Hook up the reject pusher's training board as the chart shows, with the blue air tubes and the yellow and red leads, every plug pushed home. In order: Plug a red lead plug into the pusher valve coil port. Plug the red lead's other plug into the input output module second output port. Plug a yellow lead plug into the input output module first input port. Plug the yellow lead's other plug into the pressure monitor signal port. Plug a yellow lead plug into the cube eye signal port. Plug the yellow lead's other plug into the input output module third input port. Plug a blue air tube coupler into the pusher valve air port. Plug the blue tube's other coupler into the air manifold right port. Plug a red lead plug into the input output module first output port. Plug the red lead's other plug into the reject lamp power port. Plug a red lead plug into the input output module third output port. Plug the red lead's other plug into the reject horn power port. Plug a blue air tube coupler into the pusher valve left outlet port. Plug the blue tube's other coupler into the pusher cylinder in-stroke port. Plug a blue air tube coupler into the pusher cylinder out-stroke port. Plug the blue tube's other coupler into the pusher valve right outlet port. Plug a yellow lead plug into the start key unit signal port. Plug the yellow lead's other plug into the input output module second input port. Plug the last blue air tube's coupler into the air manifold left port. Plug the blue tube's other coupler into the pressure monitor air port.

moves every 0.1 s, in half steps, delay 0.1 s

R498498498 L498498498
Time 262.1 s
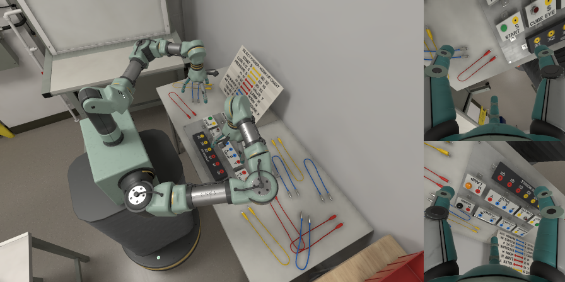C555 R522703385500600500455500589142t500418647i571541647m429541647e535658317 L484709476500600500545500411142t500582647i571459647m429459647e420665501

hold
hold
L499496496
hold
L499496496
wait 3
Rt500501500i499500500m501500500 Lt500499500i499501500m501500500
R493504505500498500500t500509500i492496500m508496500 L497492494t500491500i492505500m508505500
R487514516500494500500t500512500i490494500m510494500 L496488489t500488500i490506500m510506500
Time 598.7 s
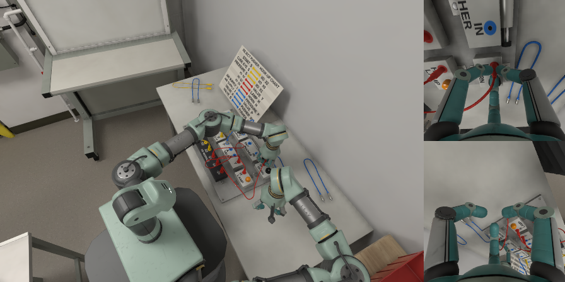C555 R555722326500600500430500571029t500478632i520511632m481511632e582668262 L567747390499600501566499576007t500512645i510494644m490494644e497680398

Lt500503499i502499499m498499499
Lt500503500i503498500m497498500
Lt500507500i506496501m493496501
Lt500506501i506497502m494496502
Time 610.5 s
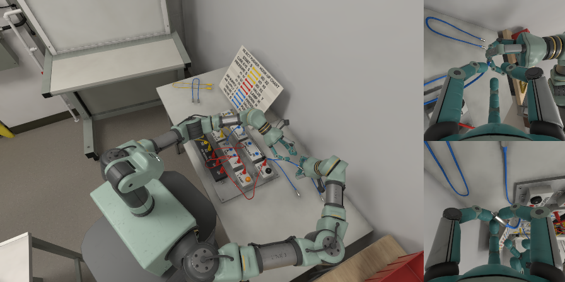C555 R604734374490587548405477522012t500488630i516508631m490505631e581686281 L590721383570541442535409478028t500522646i519489646m481489646e478703409

R494496503 L507526493
L499510496500500500500
hold
hold
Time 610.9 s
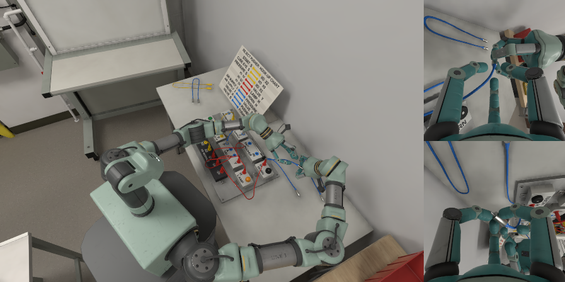C555 R604734375490586549405477521012t500488630i516508631m490505631e581686281 L592726382571541442534409477028t500522646i519489646m481489646e480706405

hold
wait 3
L493494497
hold
hold
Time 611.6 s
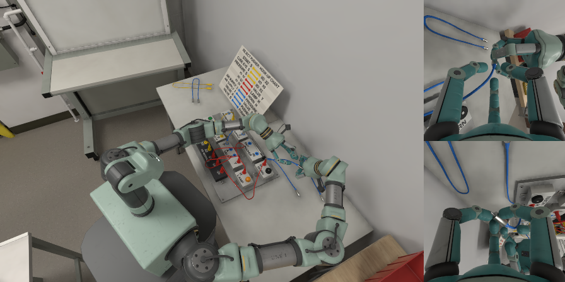C555 R604734375490586549405477521012t500488630i516508631m490505631e581686281 L592726382571541442534409477028t500522646i519489646m481489646e480706405

hold
L497502494499496496500
L498506490498492490500
L503514483497484480500
L508518476496480476500
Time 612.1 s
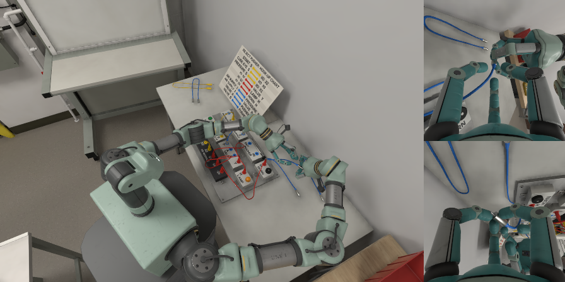C555 R604734375490586549405477521012t500488630i516508631m490505631e581686281 L592726381572539443533408478028t500522646i519489646m481489646e479707405

L516518473496482478500
L522514474495486485500
L523510478
L519506483
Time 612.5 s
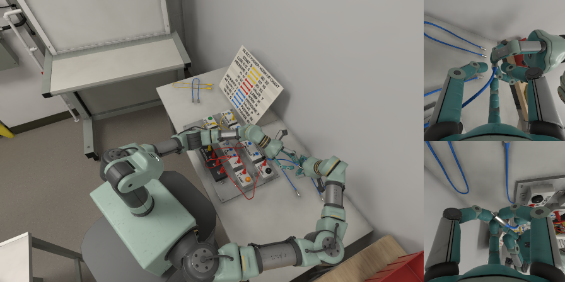C555 R604734375491586549405477521012t500488630i516508631m490505631e581686281 L595729378581529450524404483028t500522646i519489646m481489646e477717402

hold
hold
hold
Lt500497500i497502500m503502500
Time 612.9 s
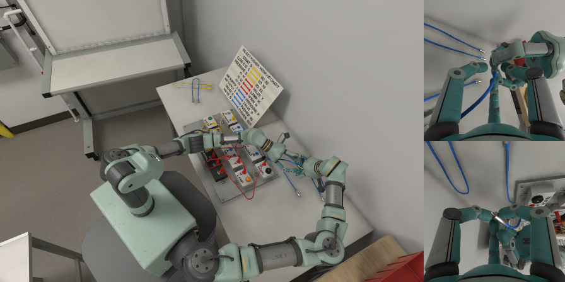C555 R604734375491586549405477521012t500488630i516507631m490505631e581686281 L598731376583528451523404484028t500522646i519489646m481488646e479718399

Lt500490500i491505500m509506500
Lt500494498i492505497m508505497
Lt500499500i498501500m501501500
Lt500499500i498501500m501501500
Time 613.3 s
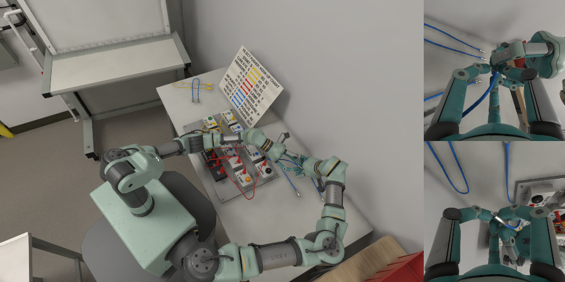C555 R604734375490586549405477521012t500488630i516508631m490505631e581686281 L598730376583528451523404484013t500515646i513492646m487492646e479717399

L496496499t500488495i486508492m514508492
Lt500478488i474516481m526515481
Lt500475484i470518474m530517475
hold
